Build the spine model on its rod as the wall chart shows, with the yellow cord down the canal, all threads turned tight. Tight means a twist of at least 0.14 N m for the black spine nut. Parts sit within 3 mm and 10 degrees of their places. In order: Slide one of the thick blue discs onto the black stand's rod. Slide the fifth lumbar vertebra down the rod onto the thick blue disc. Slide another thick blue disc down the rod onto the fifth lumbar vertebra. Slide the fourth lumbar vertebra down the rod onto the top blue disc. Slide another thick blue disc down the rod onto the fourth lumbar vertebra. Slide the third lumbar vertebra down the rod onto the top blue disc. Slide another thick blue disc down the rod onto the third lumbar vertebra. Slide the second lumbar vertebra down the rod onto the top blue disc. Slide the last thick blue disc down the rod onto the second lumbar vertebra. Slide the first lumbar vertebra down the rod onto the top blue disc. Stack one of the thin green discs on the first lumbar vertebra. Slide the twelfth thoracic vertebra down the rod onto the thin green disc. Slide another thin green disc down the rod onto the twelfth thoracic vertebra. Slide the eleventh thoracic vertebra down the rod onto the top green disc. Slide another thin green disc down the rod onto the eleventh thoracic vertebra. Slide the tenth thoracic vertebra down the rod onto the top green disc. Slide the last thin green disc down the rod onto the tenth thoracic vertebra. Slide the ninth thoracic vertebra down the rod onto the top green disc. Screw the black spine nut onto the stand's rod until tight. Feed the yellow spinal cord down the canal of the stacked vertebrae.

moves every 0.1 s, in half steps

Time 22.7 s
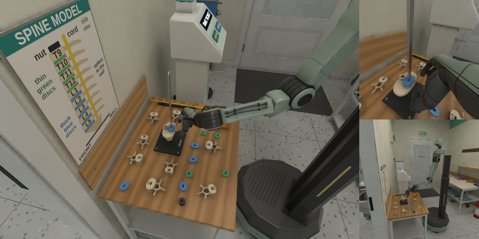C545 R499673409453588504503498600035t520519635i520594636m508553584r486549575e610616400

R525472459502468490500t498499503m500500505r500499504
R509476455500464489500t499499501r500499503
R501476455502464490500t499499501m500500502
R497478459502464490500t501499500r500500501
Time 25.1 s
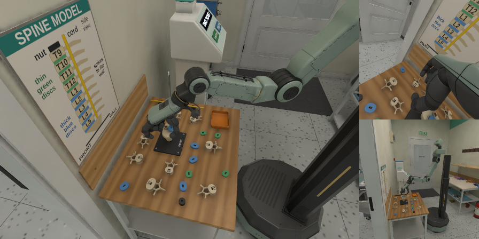C545 R480646372499600493400498491038t520517638i520595639m508553589r486548579e593607400

R478480483507464502500
R476480484507464502500
R476480484507464502500
R479480484506464503500
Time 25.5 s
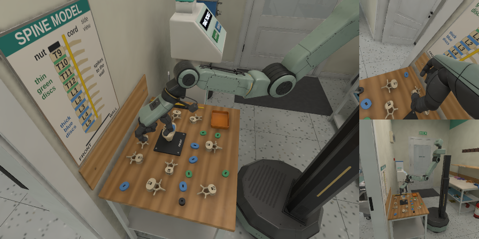C545 R475641368499600499407499463038t520517638i520595639m508553589r486548579e585601400

R479480484507464504500
R479480484507464504500
R481478483504464504500
R482480484504464504500
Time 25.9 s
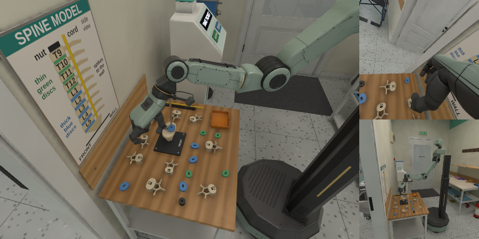C545 R470637364495600504422498438038t520517638i520595639m508553589r486548579e577594400

R482480487506464506500
R482480487504464507500
R483480486504464507500
R483480486504466507500
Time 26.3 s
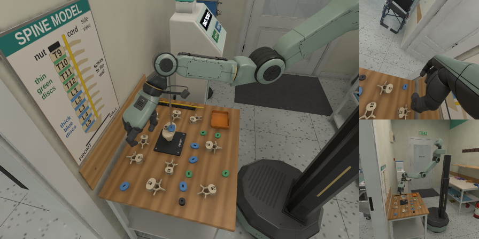C545 R466633361489599506443498418038t520517638i520595639m508553589r486548579e570585399

R485480487503468506500
R487484490503472506500
R490488493500480506500
R496492496500490503500
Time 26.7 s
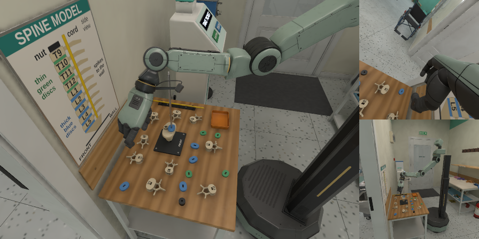C545 R462629359483598505461498408038t520517638i520595639m508553589r486548579e564577399

hold
hold
R500500500
R500502500
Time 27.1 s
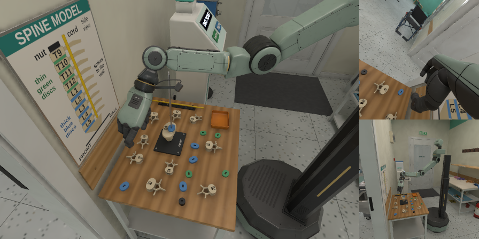C545 R462629358483598505462498407038t520517638i520595639m508553589r486548579e564577399

R500510500e499508501
R500520500e499520501
R500528500e499530501
R500536500e499536501
